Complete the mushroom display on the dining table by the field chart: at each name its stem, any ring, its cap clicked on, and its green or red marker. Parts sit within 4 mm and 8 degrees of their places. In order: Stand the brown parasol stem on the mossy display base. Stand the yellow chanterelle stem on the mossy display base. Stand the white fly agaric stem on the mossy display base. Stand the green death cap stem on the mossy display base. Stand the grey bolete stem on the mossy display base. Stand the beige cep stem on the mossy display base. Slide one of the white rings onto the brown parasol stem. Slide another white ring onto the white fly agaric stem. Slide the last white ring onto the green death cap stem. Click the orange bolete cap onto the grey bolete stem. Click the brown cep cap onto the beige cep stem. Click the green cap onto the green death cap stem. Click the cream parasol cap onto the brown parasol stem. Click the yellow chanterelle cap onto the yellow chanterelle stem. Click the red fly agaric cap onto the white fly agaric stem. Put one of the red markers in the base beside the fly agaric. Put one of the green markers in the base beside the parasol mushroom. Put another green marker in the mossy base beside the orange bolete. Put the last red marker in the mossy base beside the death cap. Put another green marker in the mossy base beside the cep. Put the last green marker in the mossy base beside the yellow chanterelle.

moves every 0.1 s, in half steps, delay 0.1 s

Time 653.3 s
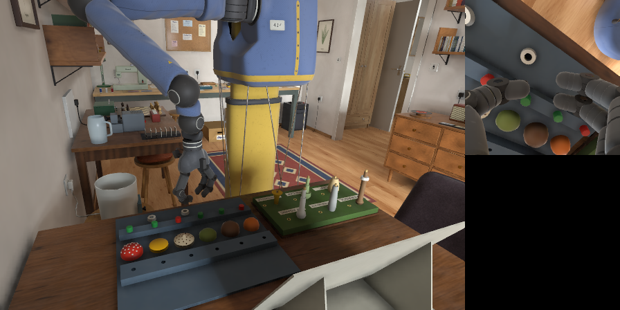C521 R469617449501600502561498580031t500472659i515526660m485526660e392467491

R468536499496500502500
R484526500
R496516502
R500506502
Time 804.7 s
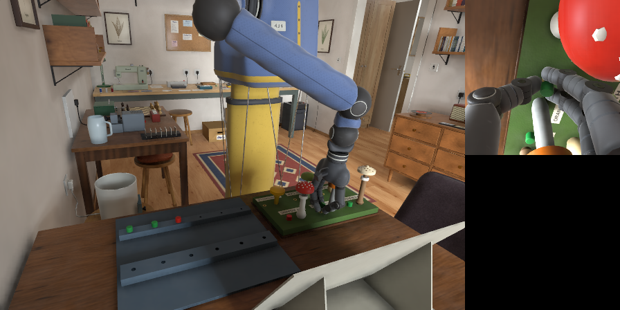C521 R581618447495599510446489584000t500488675i515508677m485514678e492478441

hold
hold
hold
R498490504
R494480504
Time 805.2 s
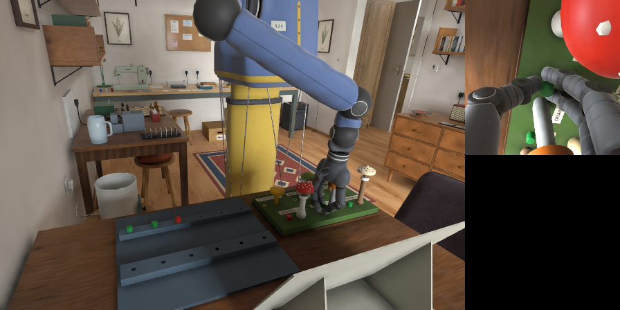C521 R581618447495599509446490584000t500488675i515508677m485514678e492477441

R490466502
R490454500
R494438500e486462496
R496428500e486456496
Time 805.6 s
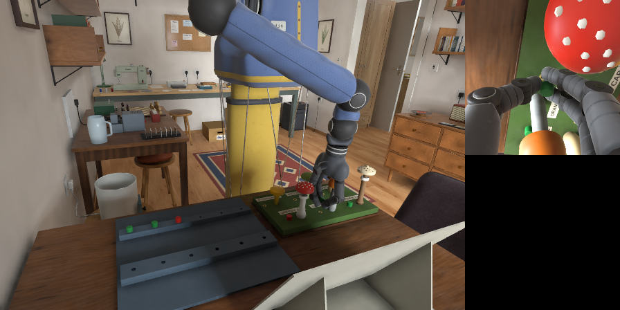C521 R579610447495600509446490584000t500488675i515508677m485514678e488471441

R500420502e488452496
R500418502
R500422500
R498432500
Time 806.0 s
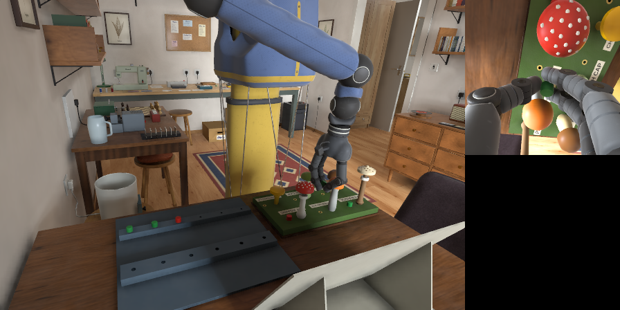C521 R579593446496600508446491584000t500488675i515508677m485514678e484461440

R490446494
R480458487502498500500
R461472477500498498500
R447482466500500496500
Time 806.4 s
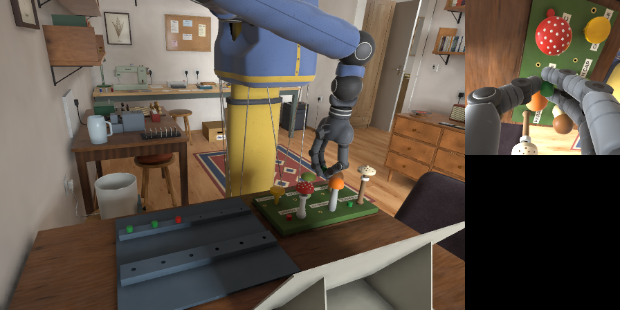C521 R575583444496600509446490583000t500488675i515508677m485514678e477455441

R439494460500502496500e432492512
R435502456500500496500
R437508456500500494500
R437512456498500494500
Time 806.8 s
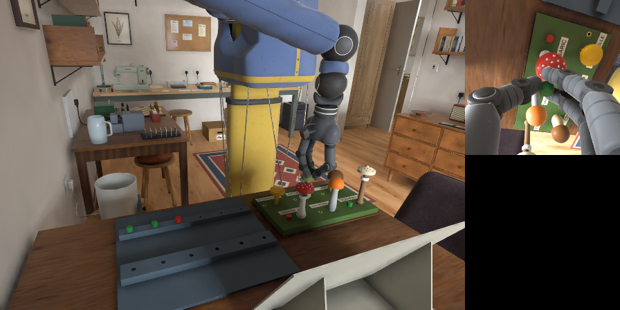C521 R562583434499600509446492584000t500488675i515508677m485514678e462455444

R435516458498500494500
R435518458498500494500e439508520
R437520458498500494500
R439524458498500494500
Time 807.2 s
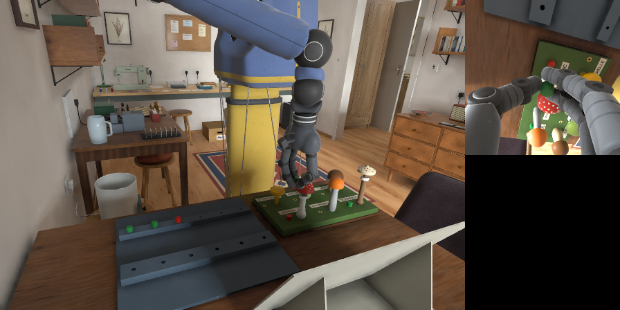C521 R548587424504600508445495584000t500488675i515508677m485514678e449456449

R439530460498502494500
R441532462498502494500
R449540468498500494500
R459548473e478522513
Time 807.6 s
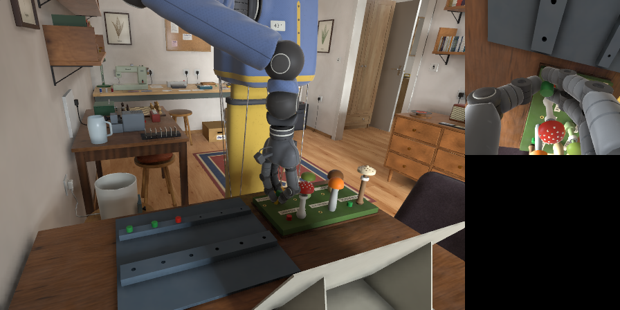C521 R534594415508599508446498584000t500488675i515508677m485514678e440461453

R475554483498500498500e496524504
R490556492498500498500e508530498
R496556500
R500552502
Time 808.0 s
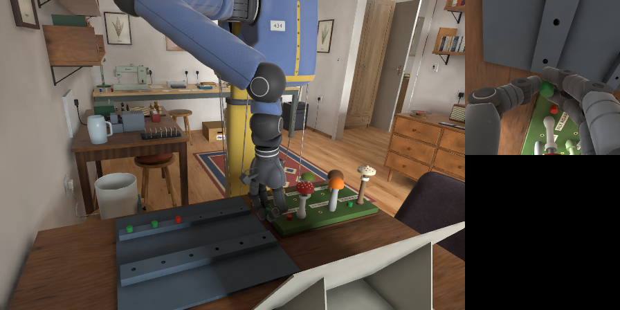C521 R530607412510599507445499584000t500488675i515508677m485514678e440466453

R500542504
R500528502
R502516504
R502510504
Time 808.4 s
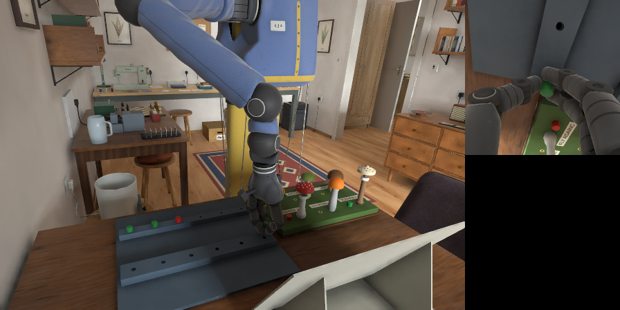C521 R529616412510599507445499584000t500488675i515508677m485514678e442470453

hold
hold
hold
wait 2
R498496502
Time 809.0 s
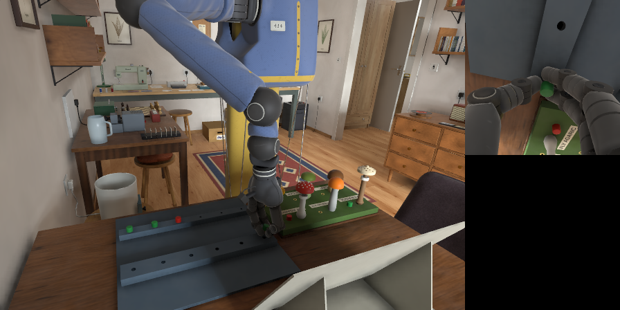C521 R530617412510599507445500584000t500488675i515508677m485514678e442471453

hold
hold
hold
R502498502
R502502502
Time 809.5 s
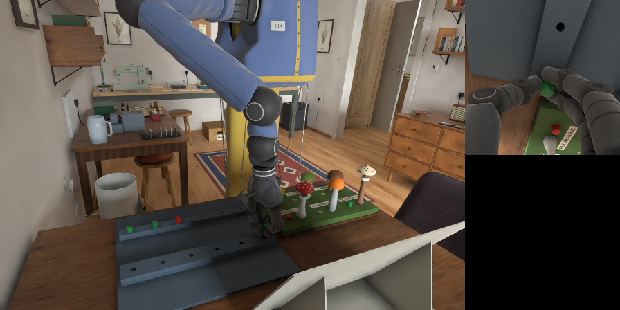C521 R529617412510599507445500584000t500488675i515508677m485514678e442471453

R502504502
R502504502
R502502502
R500500502
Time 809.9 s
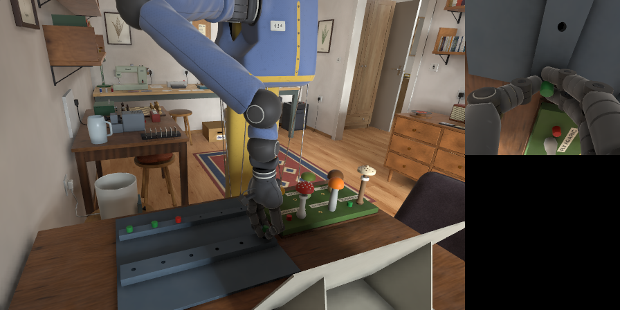C521 R529618412510599507445500584000t500488675i515508677m485514678e443472453

R500500502
R502500502
R502500502
R502500502
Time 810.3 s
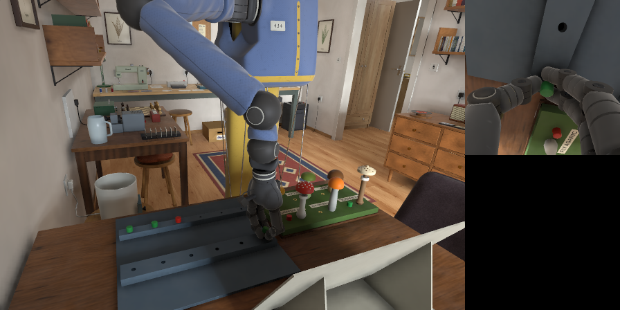C521 R529619412510599507445500584000t500488675i515508677m485514678e443472452

R500496502
hold
hold
hold
hold
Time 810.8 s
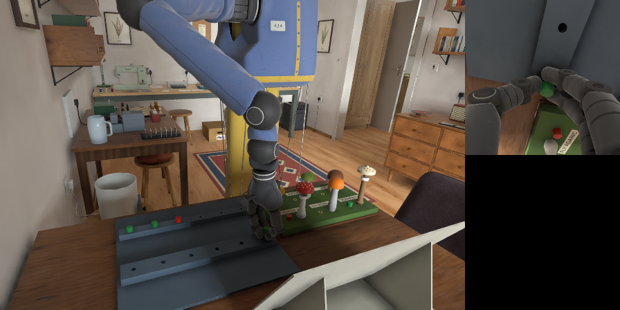C521 R529619412510599507445500584000t500488675i515508677m485514678e443472452

hold
R504498504
hold
R504496502
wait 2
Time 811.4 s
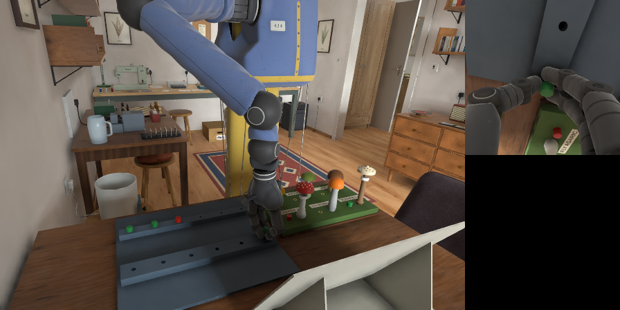C521 R530619412510599507445500584000t500488675i515508677m485514678e443472452

hold
Rt500504498i500499499m500495498
Rt500500499i500503500m500498499
Rt500495501i500507501m500502500
Rt500494502i500509502m500503501
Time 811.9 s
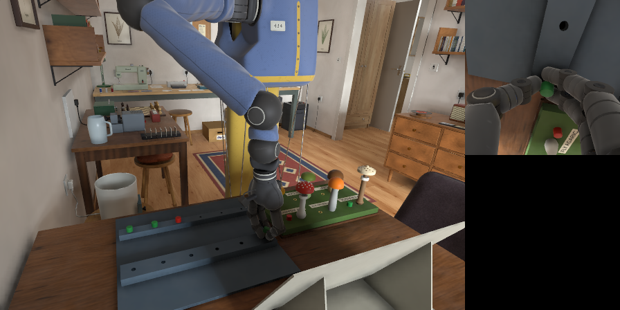C521 R530619412510599507445500584003t500487675i515509676m485514678e443472452

Rt500494502i500509502
Rt500497501i500508502m500502500
Rt500499500
Ri500506501
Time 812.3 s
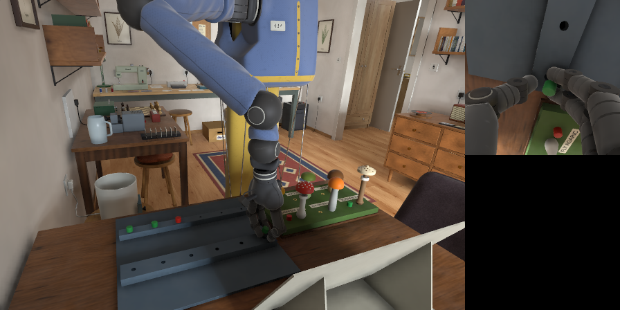C521 R530619412510599507445500584013t500482677i515516678m485518678e443472452

hold
Ri500505502
Rm500499500
Ri500503502
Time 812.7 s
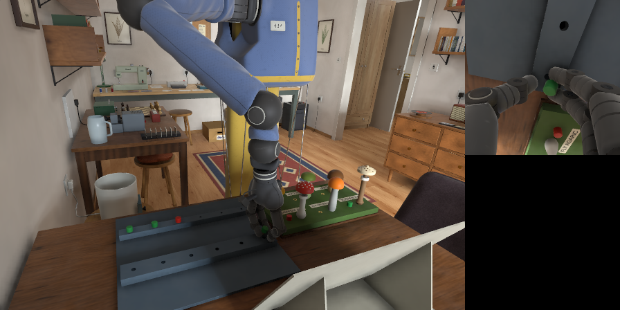C521 R530619411510599507445500584014t500482677i515518678m485518678e443472452

Rm500498500
hold
Rm500499500
hold
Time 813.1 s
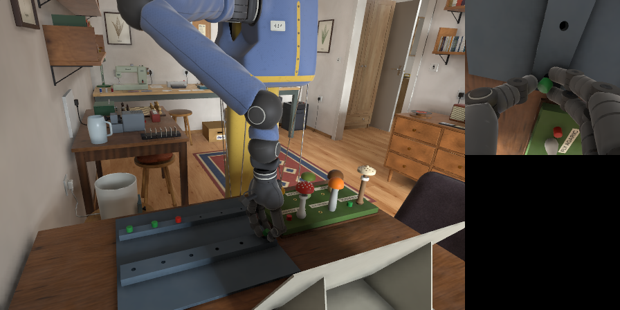C521 R530619411510599507445500584013t500482677i515518678m485516678e443472452

hold
Rt500502499i500499500m500498499
R500498504498500502500t500504499i500497499m500496499
R498496506
R498494504496502504500t500503499
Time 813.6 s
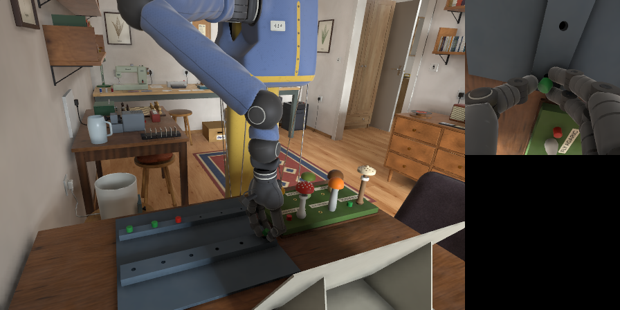C521 R530619412509599506445500584009t500484676i515516678m485514678e443472452

R496490504496502504500t500502499i500498499
R496488506496500506500t500501500i500498500
R496490508496500506500
R498490508496500506500
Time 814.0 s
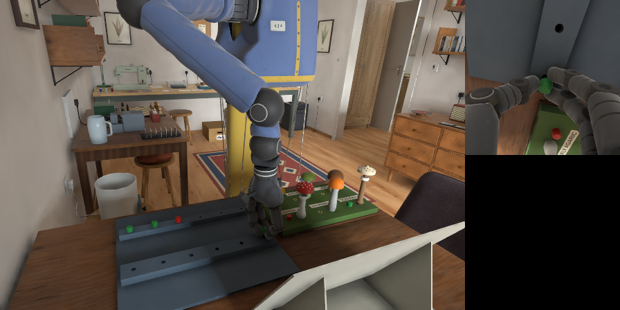C521 R529617412506600503446500584007t500485676i515515678m485513678e443471452

R496490506496500508500t500502500
R496490504496500508500
R498492504496500504500
R498494504498500502500t500501500i500499500
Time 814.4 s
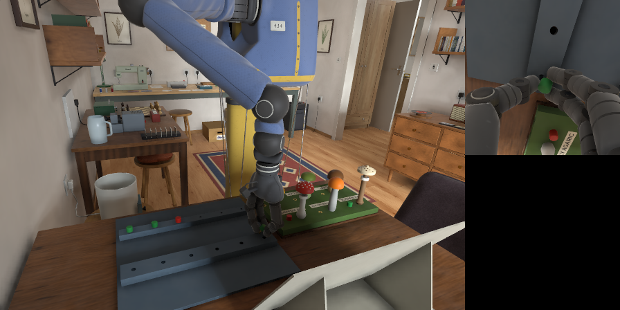C521 R528616413501600501446500584007t500485676i515515678m485513678e444469452

R498496504498500502500
Rt500500499m500500501
Ri500499500
hold
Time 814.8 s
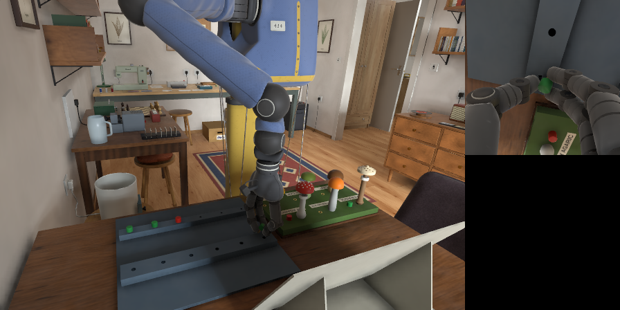C521 R527616413500600500446500584008t500485676i515515678m485514678e444469451

R502496502
R508498500502500502500t500500501
R514500498
R518502497502500502500i500500499m500500499
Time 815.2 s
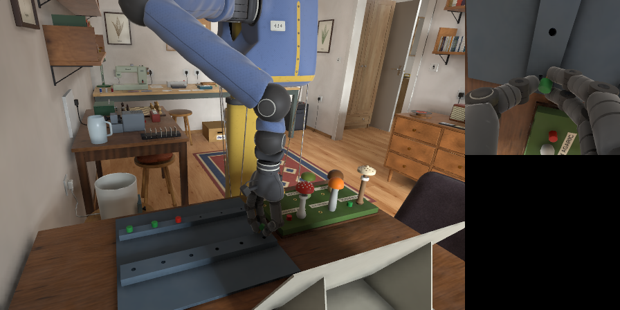C521 R528616413500600500446499584008t500484676i515515678m485514679e447470450

R516504498504500502500
R514504498
R510504500502500502500
R504502502
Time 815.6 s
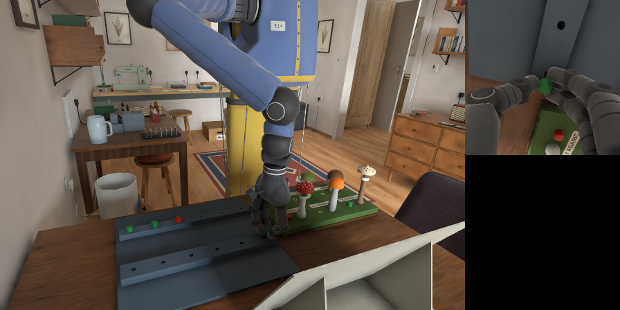C521 R531617412498600503446497584008t500484677i515515677m485514678e451471449

hold
hold
R502496502
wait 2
R500498504496500498500
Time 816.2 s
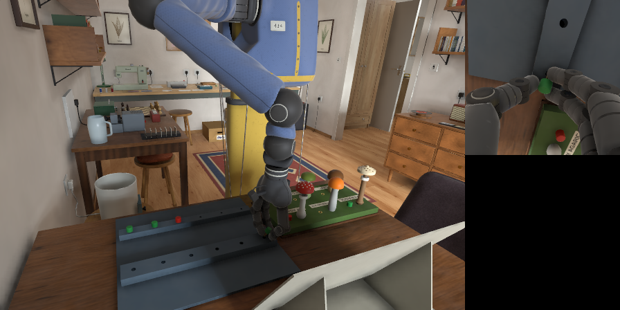C521 R532618412498600503446496584008t500484677i515515677m485514678e452471449

R502498506492500494500
R502500506492500494500
R500500504
R502500502
